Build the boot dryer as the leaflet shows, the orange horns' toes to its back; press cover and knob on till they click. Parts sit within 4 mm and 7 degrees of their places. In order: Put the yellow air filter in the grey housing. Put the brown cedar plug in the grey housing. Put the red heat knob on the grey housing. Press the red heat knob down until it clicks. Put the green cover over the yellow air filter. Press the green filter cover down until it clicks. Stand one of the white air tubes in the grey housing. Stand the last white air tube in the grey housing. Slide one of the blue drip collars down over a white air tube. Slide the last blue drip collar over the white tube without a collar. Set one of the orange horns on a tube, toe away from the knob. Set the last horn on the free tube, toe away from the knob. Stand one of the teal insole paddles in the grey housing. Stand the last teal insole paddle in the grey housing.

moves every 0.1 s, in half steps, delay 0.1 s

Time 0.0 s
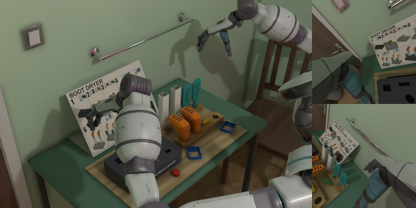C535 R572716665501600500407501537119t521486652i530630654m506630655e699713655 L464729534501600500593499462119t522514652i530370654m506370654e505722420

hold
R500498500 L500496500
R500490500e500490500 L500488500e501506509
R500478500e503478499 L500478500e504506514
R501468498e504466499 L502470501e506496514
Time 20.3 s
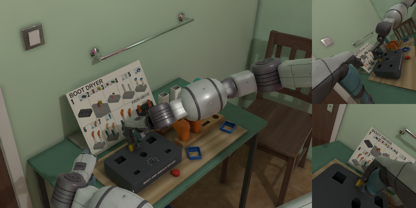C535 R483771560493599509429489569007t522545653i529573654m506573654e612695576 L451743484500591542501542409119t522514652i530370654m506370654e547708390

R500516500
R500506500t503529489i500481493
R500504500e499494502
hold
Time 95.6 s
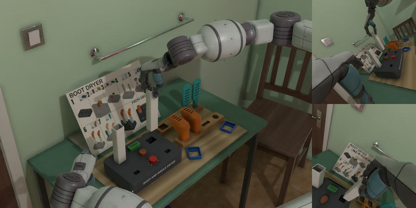C535 R500717575498600503429496570026t522534653i530581654m506580655e627659602 L450743484500591542501542409119t522514652i530370654m506370654e547708390

R498538499
R500520500
R500506500
hold
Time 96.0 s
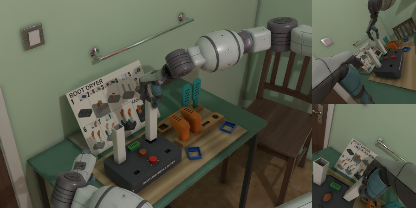C535 R500727574498600503429496570026t522534653i530581654m506580655e626664600 L451743484500591542501542409119t522514652i530370654m506370654e547708390

R502500501
hold
hold
hold
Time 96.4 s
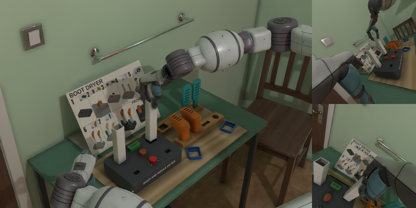C535 R500727574497600503429496570026t522534653i530581654m506580655e626664600 L450743484500591542501542409119t522514652i530370654m506370654e547708390

hold
R497504501500496500500
R497510503500492500500
R499514504500494500500
R499516502
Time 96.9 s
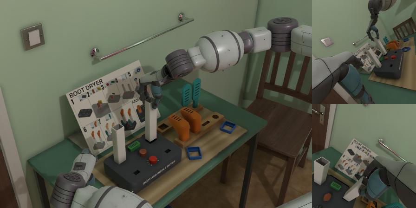C535 R500728574497600503426496568026t522534653i530581654m506580655e626664601 L450743484500591542501542409119t522514652i530370654m506370654e547708390

R500514500500498500500
R501514498
R500516500
R500520500
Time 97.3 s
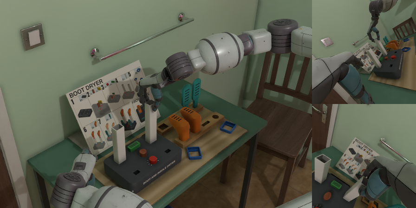C535 R500732574498600503425496567026t522534653i530581654m506580655e627667600 L450743484500591542501542409119t522514652i530370654m506370654e547708390

R500522500
R500522500
R500522500e499504497
R500518500
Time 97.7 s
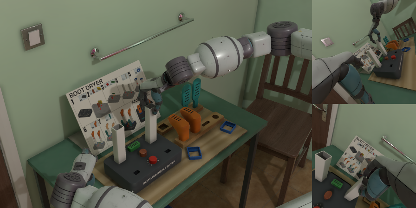C535 R500736574498600503425496567026t522534653i530581654m506580655e627669600 L450743484500591542501542409119t522514652i530370654m506370654e547708390

hold
R500500500
R500500500
hold
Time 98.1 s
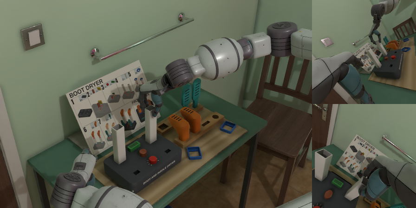C535 R500738574497600503425496567026t522534653i530581654m506580654e627669600 L451743484500591542501542409119t522514652i530370654m506370654e547708390

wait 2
Rt502518495i500488497m500492497
Rt500506499i500496499m500497499
Rt500499500i500501500m500501500
hold
Ri500501500m500501500
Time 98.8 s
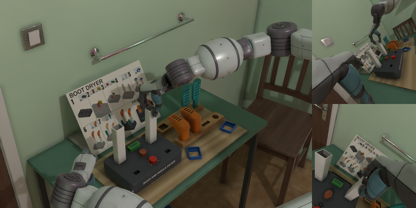C535 R500738574497600503425496567029t522532653i530583654m506582655e627669600 L450743484500591542501542409119t522514652i530370654m506370654e547708390

Rt500500499i500501500m500501500
Rt500498500i500503500m500503500
Rt500493500i500507500m500509500
Rt500490500i500510500m500511499
Rt500489500i500511500m500511499
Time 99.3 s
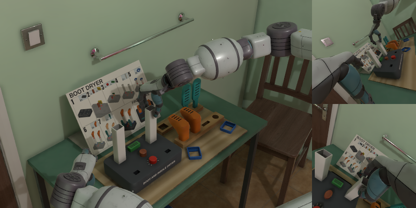C535 R500738574497600503425496567039t522528653i530588654m506588655e627669600 L450743484500591542501542409119t522514652i530370654m506370654e547708390

Rt500489500i500511500m500510500
Rt500493500i500507500
hold
hold
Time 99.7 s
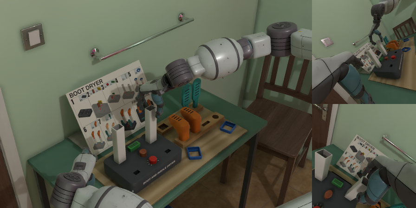C535 R500738574497600503425496567063t522516653i530600654m506599654e627669600 L450743484500591542501542409119t522514652i530370654m506370654e547708390

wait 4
R500498500
R500486500
R500468500
R504444501
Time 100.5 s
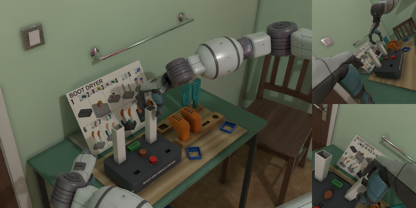C535 R500736574497600503425496567064t522516653i530600654m506600654e627668600 L450743484500591542501542409119t522514652i530370654m506370654e547708390

R513434504501500498500e509464511
R541454517506498496500e528468524
R570488531511496493500e550482533
R586528538511496491500e562500535
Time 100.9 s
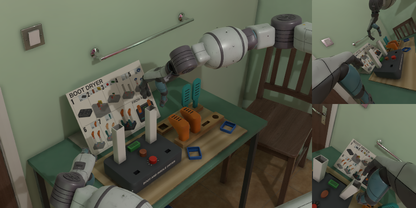C535 R506725577499600506425495566064t522516653i530600654m506600654e630662603 L450743484500591543501543409119t522514652i530370654m506370654e547707390

R588538541511496491500e565504532
R588546539511496491500e564506529
R587552537512496489500e563508527
R587552537512496489500e562508522
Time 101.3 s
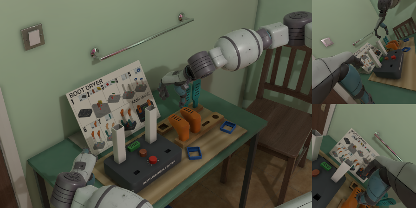C535 R525734586505599515422494563064t522516653i530600654m506600654e644662610 L451743484500591542501542409119t522514652i530370654m506370654e547708390

R585548536511496491500e565504521
R587548537511498491500e563504518
R589552537512498489500e564508517
R586548538511496491500e565506515
